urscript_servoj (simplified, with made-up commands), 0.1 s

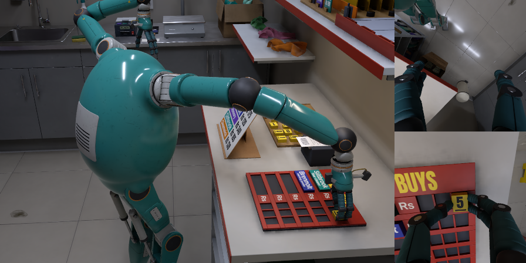R joints 78 111 -112 62 -54 58 -99, 241 -788 36, 3 -11 -99, -57 -82 8, 26, tips 0 -22 145, 12 21 147, -12 21 147. L joints 151 113 -109 127 -59 107 136, 268 365 272, -1 0 -100, -3 100 0, 126, tips 0 75 145, 12 -74 147, -12 -74 147. Torso joints 474. Base. Camera -695 -1334 822, 53 71 -46, 80 -60 -1
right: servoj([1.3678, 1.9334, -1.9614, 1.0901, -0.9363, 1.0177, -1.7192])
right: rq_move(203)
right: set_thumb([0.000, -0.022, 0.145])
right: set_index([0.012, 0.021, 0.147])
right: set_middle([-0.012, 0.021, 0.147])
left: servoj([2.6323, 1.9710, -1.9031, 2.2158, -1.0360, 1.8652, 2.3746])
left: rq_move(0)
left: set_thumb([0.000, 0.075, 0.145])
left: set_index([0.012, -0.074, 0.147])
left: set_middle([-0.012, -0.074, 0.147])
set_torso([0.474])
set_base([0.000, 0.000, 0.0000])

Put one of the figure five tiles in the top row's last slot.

right: servoj([1.3274, 1.8559, -1.9862, 0.9393, -0.7882, 1.1073, -1.8369])
right: rq_move(233)
right: set_thumb([0.000, -0.014, 0.143])
right: set_index([0.012, 0.014, 0.145])
right: set_middle([-0.012, 0.014, 0.145])
left: servoj([2.6318, 1.9688, -1.9037, 2.2148, -1.0360, 1.8639, 2.3749])
